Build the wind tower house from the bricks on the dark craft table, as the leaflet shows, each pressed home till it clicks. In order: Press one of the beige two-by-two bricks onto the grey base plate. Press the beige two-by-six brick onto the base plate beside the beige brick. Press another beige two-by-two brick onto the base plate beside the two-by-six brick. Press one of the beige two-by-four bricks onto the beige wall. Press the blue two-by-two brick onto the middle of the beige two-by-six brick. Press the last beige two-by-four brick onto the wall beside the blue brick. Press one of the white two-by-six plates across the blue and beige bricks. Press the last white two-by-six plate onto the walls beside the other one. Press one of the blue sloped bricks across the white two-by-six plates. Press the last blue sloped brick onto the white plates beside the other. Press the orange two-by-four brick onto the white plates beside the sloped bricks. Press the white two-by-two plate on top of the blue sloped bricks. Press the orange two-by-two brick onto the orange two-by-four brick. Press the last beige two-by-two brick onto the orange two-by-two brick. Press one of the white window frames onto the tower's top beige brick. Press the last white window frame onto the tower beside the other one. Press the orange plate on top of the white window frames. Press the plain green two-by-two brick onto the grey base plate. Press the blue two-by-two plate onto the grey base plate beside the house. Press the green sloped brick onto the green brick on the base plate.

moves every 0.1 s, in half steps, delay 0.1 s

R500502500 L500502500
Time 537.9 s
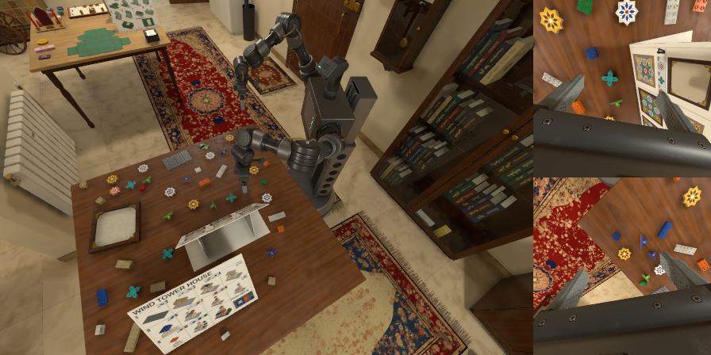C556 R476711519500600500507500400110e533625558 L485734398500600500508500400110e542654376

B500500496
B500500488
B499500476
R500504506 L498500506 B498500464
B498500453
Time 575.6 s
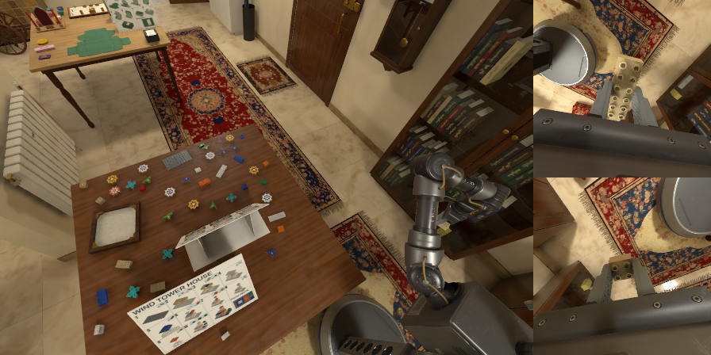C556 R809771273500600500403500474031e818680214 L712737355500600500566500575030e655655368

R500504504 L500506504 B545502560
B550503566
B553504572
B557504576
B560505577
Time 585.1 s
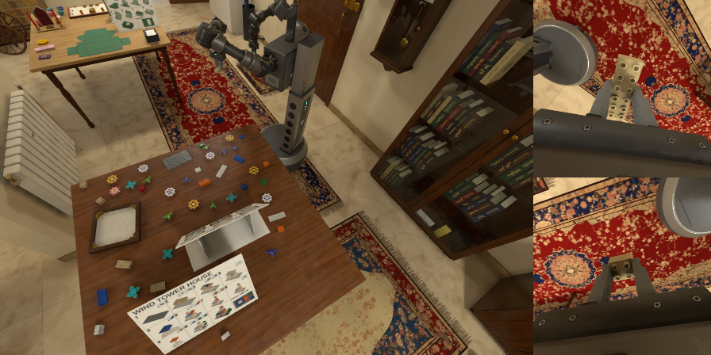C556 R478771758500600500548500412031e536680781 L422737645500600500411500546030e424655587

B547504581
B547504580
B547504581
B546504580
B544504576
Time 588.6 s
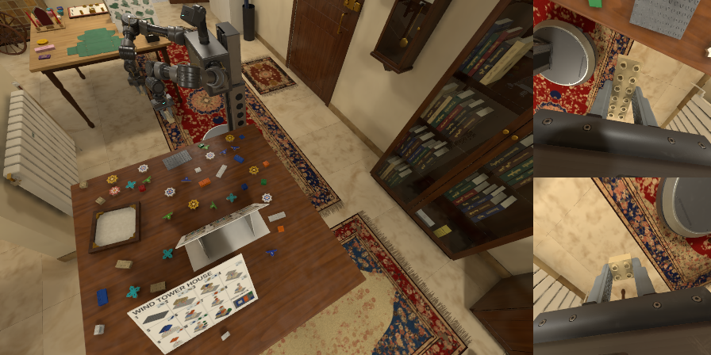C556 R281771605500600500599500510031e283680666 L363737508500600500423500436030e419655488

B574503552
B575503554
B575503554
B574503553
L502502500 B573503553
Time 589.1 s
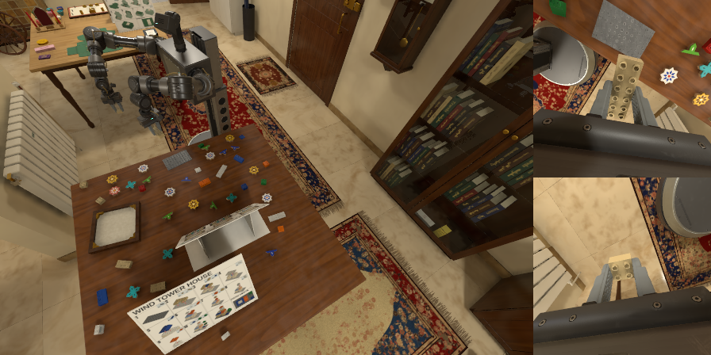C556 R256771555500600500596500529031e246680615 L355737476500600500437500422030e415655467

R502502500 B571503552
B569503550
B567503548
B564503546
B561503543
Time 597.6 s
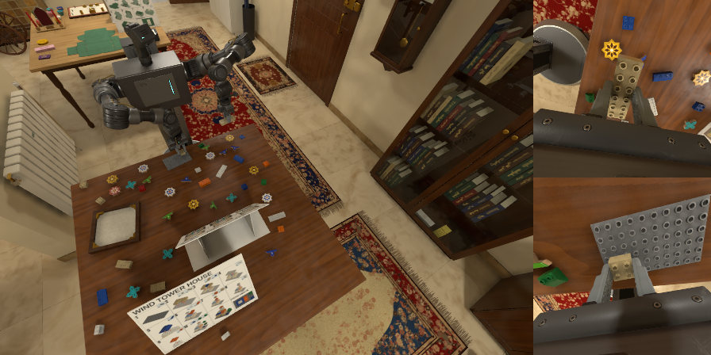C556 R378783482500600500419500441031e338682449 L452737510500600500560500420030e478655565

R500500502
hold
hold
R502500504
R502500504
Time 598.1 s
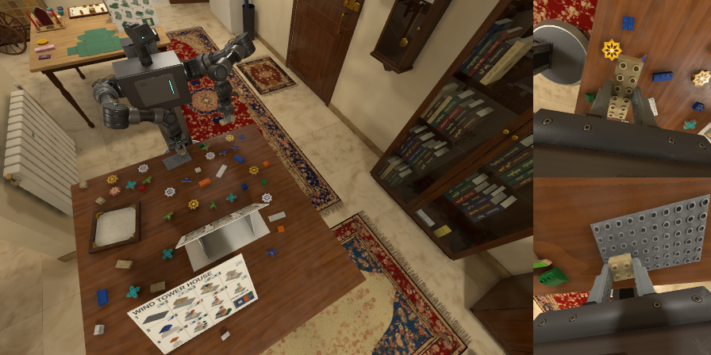C556 R378783482500600500419500441031e338682449 L453737510500600500560500420030e478655565

hold
hold
R500510500
R500516498500500502500e502498502
R500516500
R498510500
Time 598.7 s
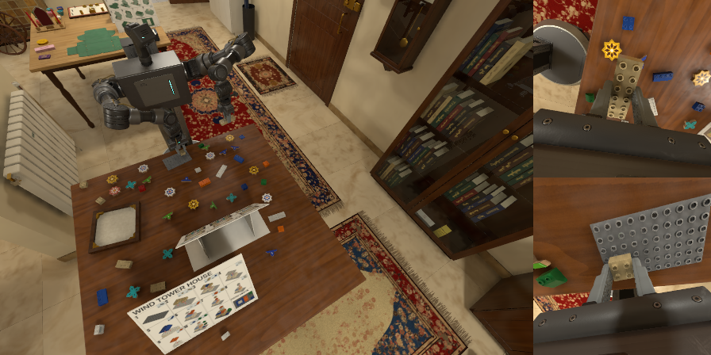C556 R378784482500600500419500441031e339683449 L453737510500600500560500420030e478655565

R500506500
R502504498
R504504502
hold
R500504506
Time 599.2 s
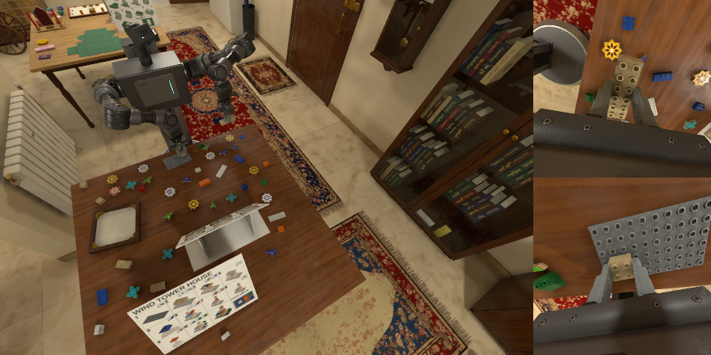C556 R378785481499600500419500441031e339683450 L452737510500600500560500420030e478655565

R498506504
R498510502
R500516502
R500522502
R500528502
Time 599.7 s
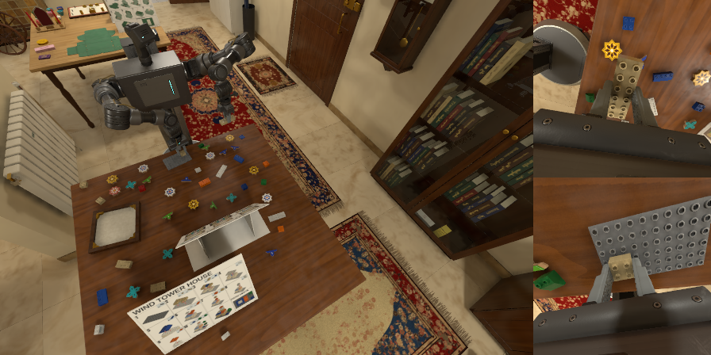C556 R378785481500600500419500441031e339684449 L453737510500600500560500420030e478655565

hold
hold
hold
hold
R500520504
R502512504
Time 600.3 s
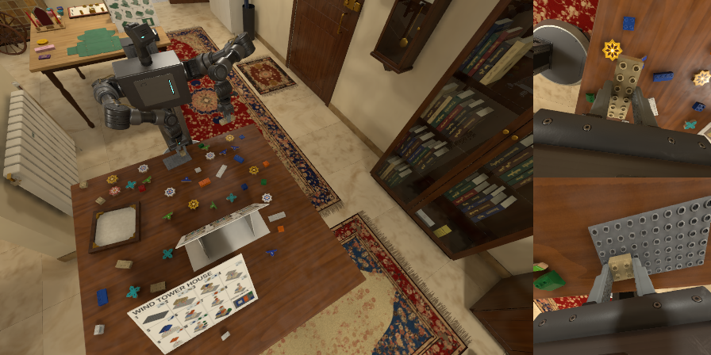C556 R378785481500600500419500441031e339684449 L452737510500600500560500420030e478655565

R500506506
R500504506
R500504504
R498504500
R500504498
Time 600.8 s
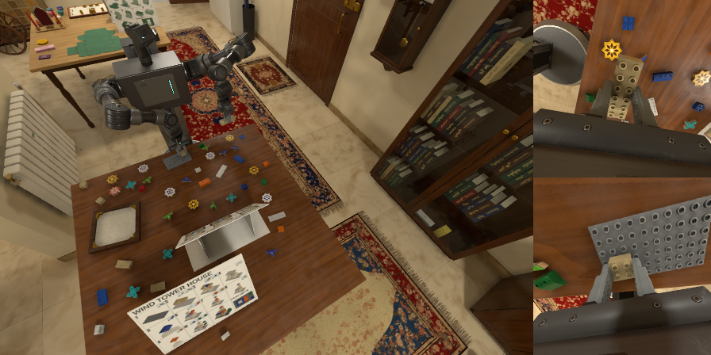C556 R378785482500600500419500441031e339684450 L453737510500600500560500420030e478655565

R502504500
hold
R502506504
R500512504
R500516502
R500522502
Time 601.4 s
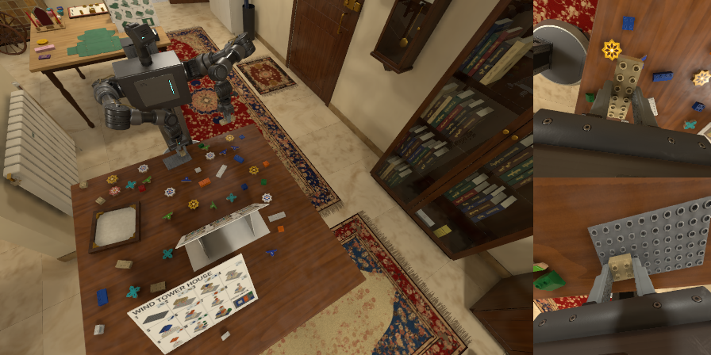C556 R378785482500600500419500441031e339684450 L452737510500600500560500420030e478655565

R500528502
hold
hold
hold
R500520506
R502512508
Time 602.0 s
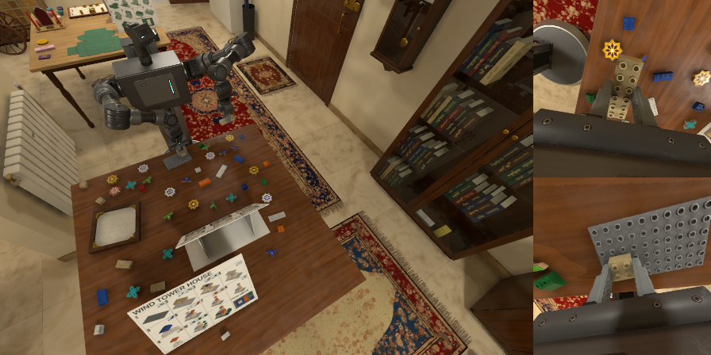C556 R378785482500600500419500441031e339684449 L452737510500600500560500420030e478655565

R500508508
R500504508
R498504504
R498504500
R500504498
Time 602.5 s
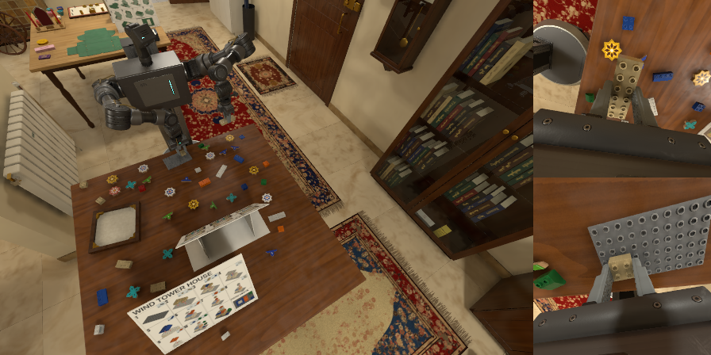C556 R378785482500600500419500441031e339684450 L453737510500600500560500420030e478655565

R504504498
R504504502
R502506506
R500512506
R498516504
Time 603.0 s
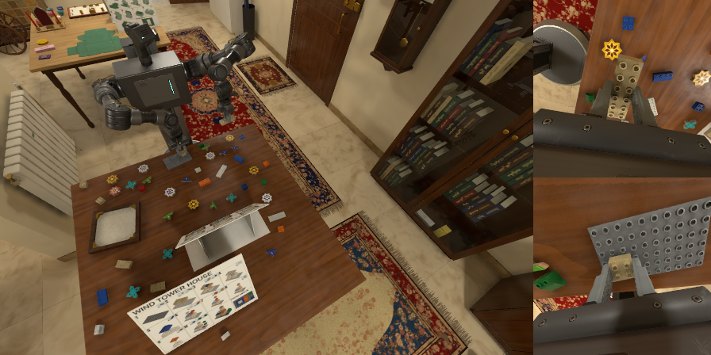C556 R379785482500600500419500441031e339684450 L453737510500600500560500420030e478655565

R498522502
R498528502
hold
hold
hold
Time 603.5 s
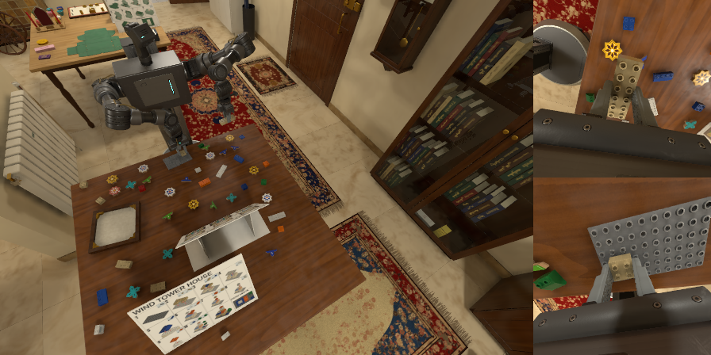C556 R379785482500600500419500441031e339684449 L452737511500600500560500420030e478655565

R498516502
R498504502
R498494502
R500486502e496474504
R500486504
hold
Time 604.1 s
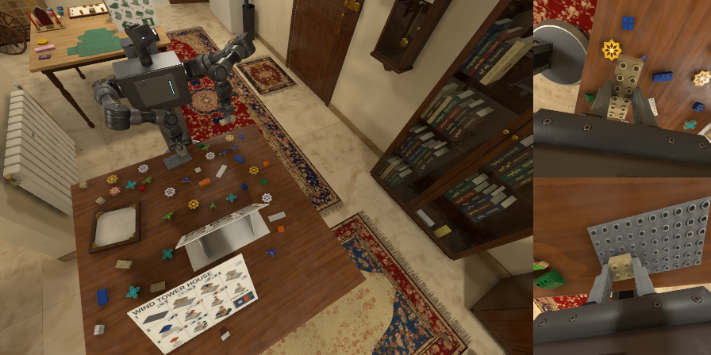C556 R378785482499600500419499441031e339683450 L453737510500600500560501420030e478655565

R500500502
hold
hold
R502508504
R504514506
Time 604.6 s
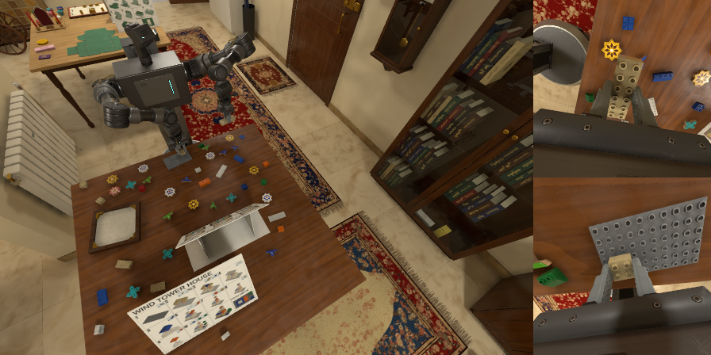C556 R378783482499600500419499441031e339681450 L453737510500600500560500420030e478655565

R502516506
R500510504
R500506500
R502504498
R504504502
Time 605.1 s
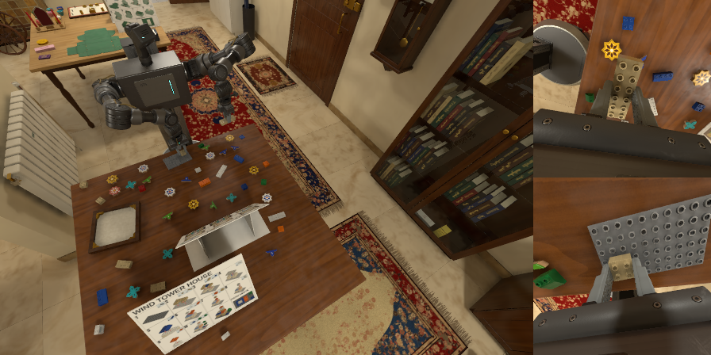C556 R378785482499600500419499441031e340683450 L453737510500600500560500420030e478655565

R504504506
R502504506
hold
R498510502
R500516502500500500500
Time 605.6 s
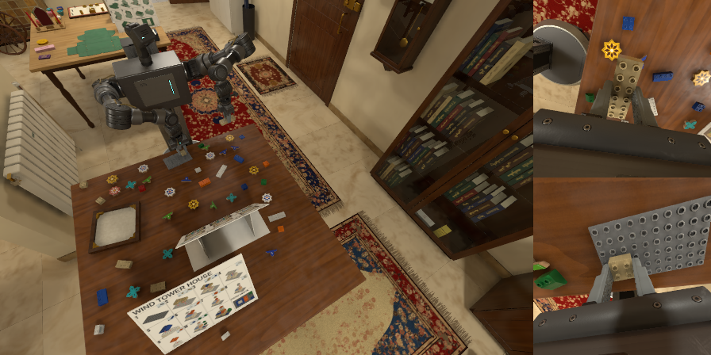C556 R379785482500600500419500441031e340684450 L453737510500600500560500420030e478655565

R500522500
R500528500
hold
hold
hold
R500520502
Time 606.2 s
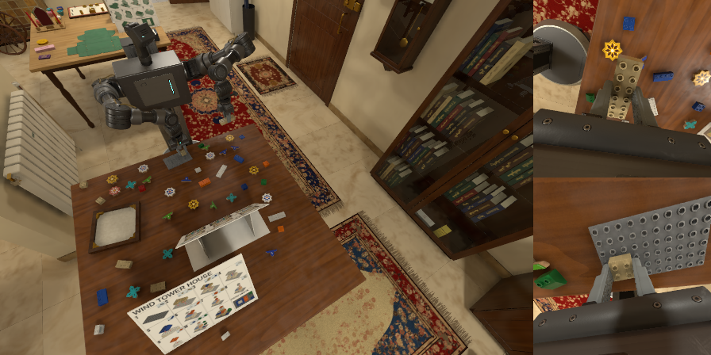C556 R379785482500600500419500441031e340684450 L452737511500600500560500420030e478655565

R500512504
R500506504
R498504504
R498504502
R498504500
